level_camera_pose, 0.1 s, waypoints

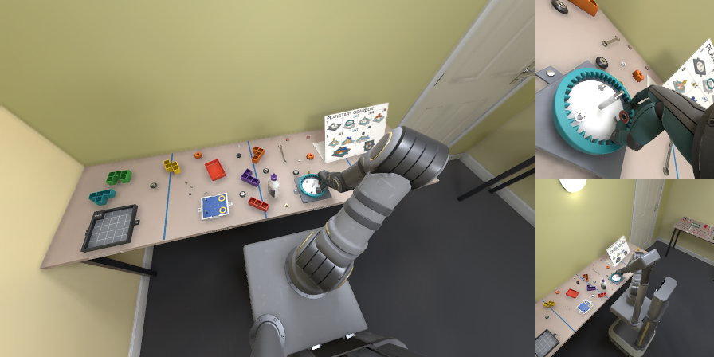R 245 697 448, 1 100 3, -9 -3 100, 8, tips 15 25 90, 15 53 91, 5 38 53. Base. Camera 716, 0 82 57, 100 0 0
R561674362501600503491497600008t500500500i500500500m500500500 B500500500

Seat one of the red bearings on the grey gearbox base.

R561675362501600503491498600000t500504499i501496498
